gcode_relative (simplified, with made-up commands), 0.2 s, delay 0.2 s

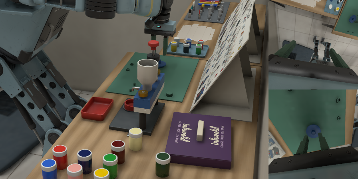R 522 -73 65, 0 0 -100, -100 5 0, 32. L 353 238 357, 0 0 -100, 0 -100 0, 110. Camera 849 -1649 703, -23 86 -45, 96 26 1

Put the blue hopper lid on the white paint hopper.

T1 G91 G1 X0.0 Y-0.2 Z-14.9
T2 G91 G1 X0.0 Y-0.1 Z0.0
